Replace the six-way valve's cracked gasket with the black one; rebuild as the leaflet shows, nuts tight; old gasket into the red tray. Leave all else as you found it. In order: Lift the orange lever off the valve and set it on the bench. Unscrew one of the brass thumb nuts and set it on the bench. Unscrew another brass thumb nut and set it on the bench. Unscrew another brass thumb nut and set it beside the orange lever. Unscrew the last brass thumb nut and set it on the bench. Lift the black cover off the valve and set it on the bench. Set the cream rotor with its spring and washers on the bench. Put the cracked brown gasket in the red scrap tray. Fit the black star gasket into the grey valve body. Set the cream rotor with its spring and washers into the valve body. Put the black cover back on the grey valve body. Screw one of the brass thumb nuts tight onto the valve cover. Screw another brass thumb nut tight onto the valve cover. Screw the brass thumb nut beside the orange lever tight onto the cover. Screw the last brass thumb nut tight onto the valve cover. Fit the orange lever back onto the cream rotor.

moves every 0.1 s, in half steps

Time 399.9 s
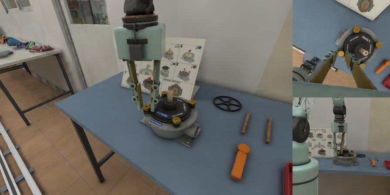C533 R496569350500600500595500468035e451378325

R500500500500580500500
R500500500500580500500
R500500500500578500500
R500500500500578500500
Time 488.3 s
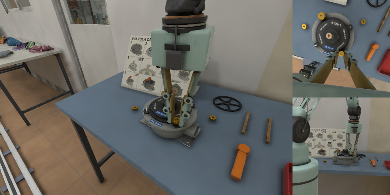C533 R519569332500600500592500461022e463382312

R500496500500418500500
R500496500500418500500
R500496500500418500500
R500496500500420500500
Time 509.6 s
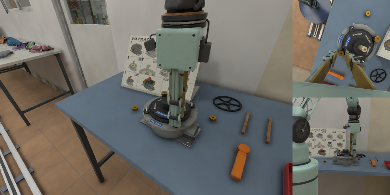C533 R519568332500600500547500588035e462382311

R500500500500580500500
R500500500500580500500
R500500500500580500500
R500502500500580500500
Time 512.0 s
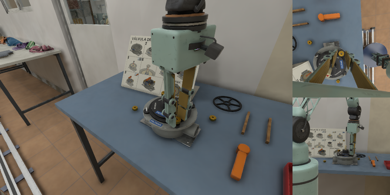C533 R519569332500600500415500448035e463382311

R500500500500576500500
R500500500500560500500
R500500500500542500477
R500500500500522500500
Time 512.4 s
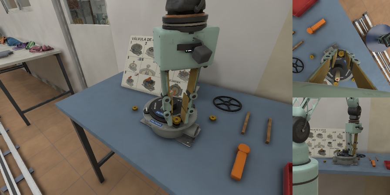C533 R519569332500600500401500487031e463382311

hold
R500500500500500500500
hold
hold
R500500500500498500500
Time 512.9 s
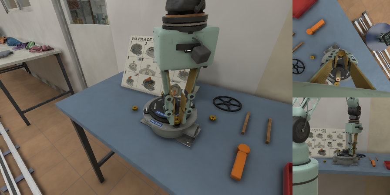C533 R519569332500600500401500488022e463382311

R500500500500486500500
R500500500500472500500
R500500500500450500500
R500500500500430500500
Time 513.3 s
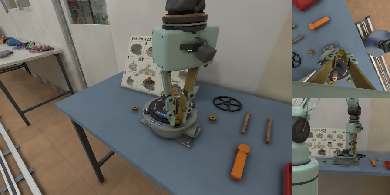C533 R519569332500600500406500466022e463382311

R500498500500422500500
R500498500500422500500
R500498500500420500500
R500498500500420500500
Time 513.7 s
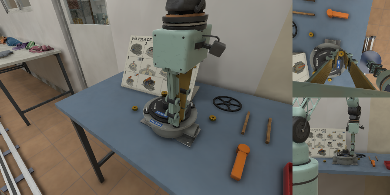C533 R519569332500600500442500418022e463382311

R500498500500420500500
R500498500500420500500
R500498500500420500500
R500498500500422500500
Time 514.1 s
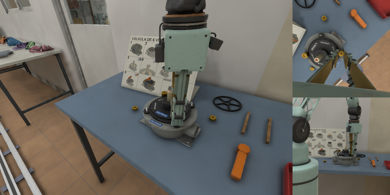C533 R519569332500600500500500400022e463382311

R500498500500422500500
R500498500500420500500
R500496500500420500500
R500496500500420500500
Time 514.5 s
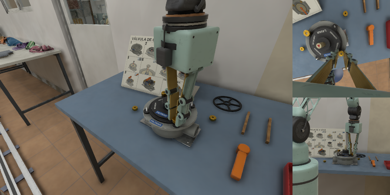C533 R519569332500600500557500418022e463382311

R500496500500420500500
R500496500500420500500
R500496500500420500500
R500496500500420500500
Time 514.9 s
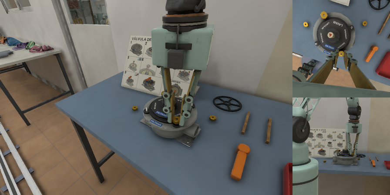C533 R519569332500600500594500466022e463382311

R500496500500422500500
R500496500500422500500
R500496500500420500500
R500496500500420500500
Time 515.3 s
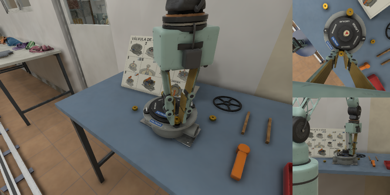C533 R520569332500600500597500526022e463382311

R500494500500420500500
R500494500500420500500
R500494500500420500500
R500494500500420500500
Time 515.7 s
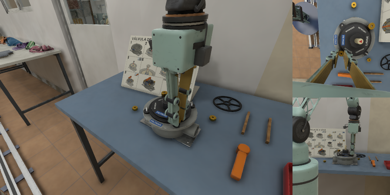C533 R520569332500600500564500577022e463382311

R500494500500420500500
R500494500500422500500
R500494500500422500500
R500494500500436500500
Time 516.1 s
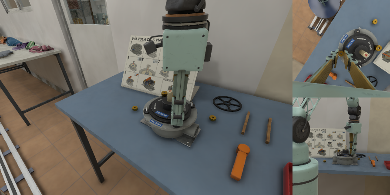C533 R520568332500600500509500600022e463382311

R500494500500456500500
R500494500500476500500
hold
hold
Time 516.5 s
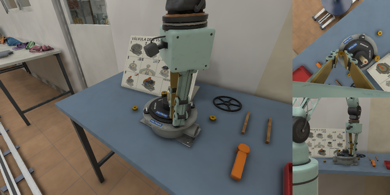C533 R520568332500600500487500599022e463382311

R500494500500500500513
hold
hold
hold
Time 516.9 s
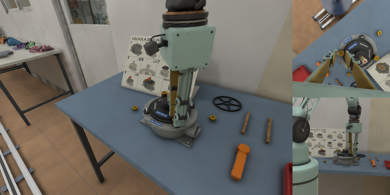C533 R520567332500600500487500599035e462382311

R500502500500502500500
R498500499500512500500
R498500499500526500500
R500500500500548500500
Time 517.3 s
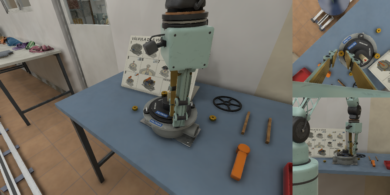C533 R519568332500600500497500600035e462382311

R500500500500568500500
R500502500500578500500
R500502500500580500500
R500500500500580500500
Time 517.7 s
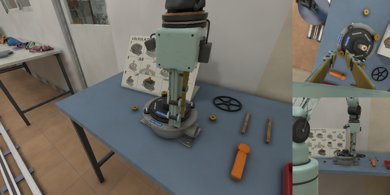C533 R519568332500600500551500586035e463382311

R500500500500580500500
R500500500500580500500
R500500500500580500500
R500500500500580500500
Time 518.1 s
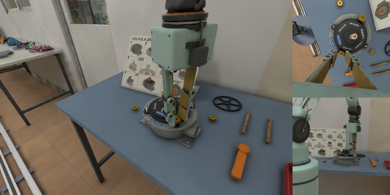C533 R519568332500600500591500541035e463382311

R500500500500580500500
R500502500500578500500
R500500500500578500500
R500500500500580500500
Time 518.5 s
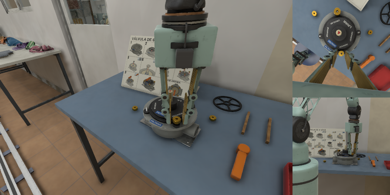C533 R519568332500600500598500481035e463382311

R500500500500580500500
R500500500500580500500
R500500500500580500500
R500500500500578500500
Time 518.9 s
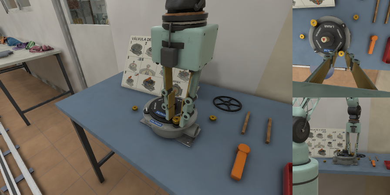C533 R519568332500600500569500428035e463382311

R500502500500578500500
R500502500500580500500
R500500500500580500500
R500500500500580500500
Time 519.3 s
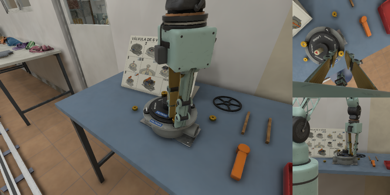C533 R519568332500600500516500401035e463382312

R500500500500580500500
R500500500500578500500
R500500500500578500500
R500500500500580500500
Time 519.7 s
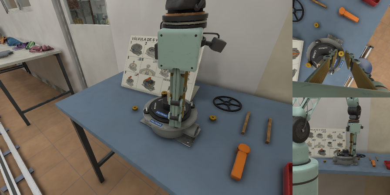C533 R519568332500600500456500410035e463382312

R500502500500580500500
R500500500500580500500
R500500500500580500500
R500500500501578498500
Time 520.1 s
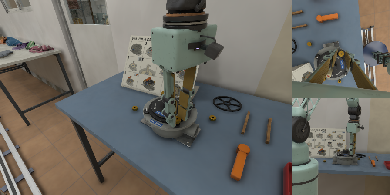C533 R519568332500600500412499452035e463382312

R500500500501566498500
R500500500500546500477
R500500500500526500500
hold
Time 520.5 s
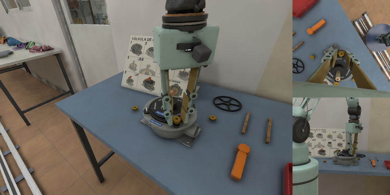C533 R520568332500600500401500487029e463382311

hold
hold
hold
hold
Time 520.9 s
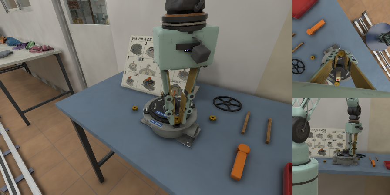C533 R519568332500600500401500488022e463382311

R500500500500490500500
R500500500500474500500
R500500500500454500500
R500500500500434500500
